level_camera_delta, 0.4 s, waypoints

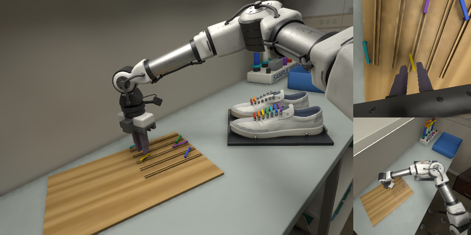R -159 358 604, -1 100 0, 78 1 -62, 19. Base. Camera 1212, -6 40 91, 99 14 0

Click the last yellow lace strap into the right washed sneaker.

R501523501500500499500 B500500500
